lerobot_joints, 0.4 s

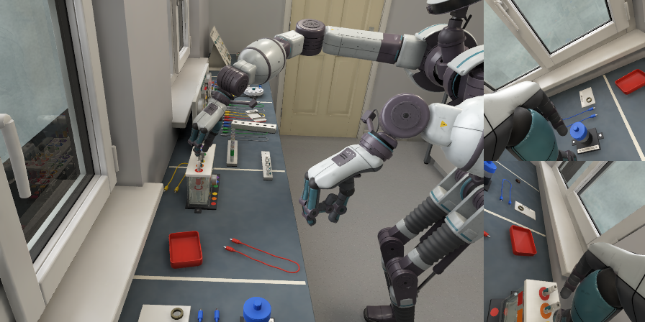R joints 118 13 -106 73 86 -36 0, 877 166 202, 23 -4 -97, 46 88 7, 8, tips 21 37 153, 24 78 154, 9 54 91. L joints 107 105 -78 120 70 -65 42, 524 626 308, 0 1 -100, -93 -38 -1, 15, tips 22 -34 153, 23 -83 155, 9 -54 93. Torso joints 473. Base. Camera 643 1279 777, 8 -88 -48, -99 -11 4
{"right_j1.pos": 118.4, "right_j2.pos": 13.2, "right_j3.pos": -105.9, "right_j4.pos": 73.3, "right_j5.pos": 85.6, "right_j6.pos": -35.5, "right_j7.pos": 0.0, "right_grip.pos": 7, "right_thumb_x.pos": 21.4, "right_thumb_y.pos": 37.3, "right_thumb_z.pos": 153.0, "right_index_x.pos": 23.6, "right_index_y.pos": 78.3, "right_index_z.pos": 154.3, "right_middle_x.pos": 8.9, "right_middle_y.pos": 53.9, "right_middle_z.pos": 90.8, "left_j1.pos": 106.5, "left_j2.pos": 104.9, "left_j3.pos": -77.5, "left_j4.pos": 119.9, "left_j5.pos": 70.1, "left_j6.pos": -65.0, "left_j7.pos": 42.2, "left_grip.pos": 12, "left_thumb_x.pos": 21.5, "left_thumb_y.pos": -33.7, "left_thumb_z.pos": 153.1, "left_index_x.pos": 23.0, "left_index_y.pos": -82.9, "left_index_z.pos": 155.1, "left_middle_x.pos": 8.6, "left_middle_y.pos": -54.3, "left_middle_z.pos": 92.8, "t1.pos": 473.4, "forward.pos": 0.0, "left.pos": 0.0, "turn_left.pos": 0.0}

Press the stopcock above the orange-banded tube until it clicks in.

{"right_j1.pos": 114.7, "right_j2.pos": 15.3, "right_j3.pos": -100.2, "right_j4.pos": 69.5, "right_j5.pos": 99.7, "right_j6.pos": -39.1, "right_j7.pos": -11.1, "right_grip.pos": 8, "right_thumb_x.pos": 21.5, "right_thumb_y.pos": 36.6, "right_thumb_z.pos": 153.0, "right_index_x.pos": 23.5, "right_index_y.pos": 79.1, "right_index_z.pos": 154.2, "right_middle_x.pos": 8.9, "right_middle_y.pos": 53.7, "right_middle_z.pos": 92.3, "left_j1.pos": 106.6, "left_j2.pos": 105.0, "left_j3.pos": -77.5, "left_j4.pos": 120.0, "left_j5.pos": 70.2, "left_j6.pos": -65.0, "left_j7.pos": 42.1, "left_grip.pos": 12, "left_thumb_x.pos": 21.2, "left_thumb_y.pos": -33.3, "left_thumb_z.pos": 153.1, "left_index_x.pos": 23.1, "left_index_y.pos": -83.0, "left_index_z.pos": 155.0, "left_middle_x.pos": 8.6, "left_middle_y.pos": -54.2, "left_middle_z.pos": 92.8, "t1.pos": 473.1, "forward.pos": -0.2, "left.pos": 0.0, "turn_left.pos": 0.0}
